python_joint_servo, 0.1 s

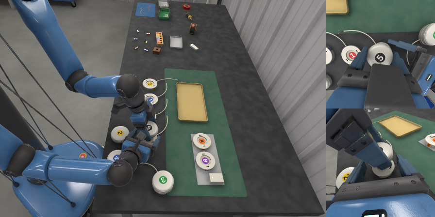R joints -1 10 91 64 -84 105, 543 -13 46, 18 89 -41, 98 -20 0, 87. L joints -27 20 104 -8 -105 20, 552 10 69, 34 -1 -94, -6 -100 -1, 74. Torso joints 651. Camera 616 -447 729, -3 65 -76, 99 14 8
right.servo_j([-0.011, 0.183, 1.586, 1.109, -1.463, 1.839])
right.gripper.move(0.087)
left.servo_j([-0.471, 0.346, 1.814, -0.148, -1.834, 0.349])
left.gripper.move(0.074)
torso.move(0.651)

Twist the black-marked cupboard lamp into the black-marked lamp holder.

right.servo_j([0.009, 0.188, 1.573, 1.116, -1.476, 1.825])
left.servo_j([-0.486, 0.356, 1.795, -0.149, -1.823, 0.367])
left.gripper.move(0.064)
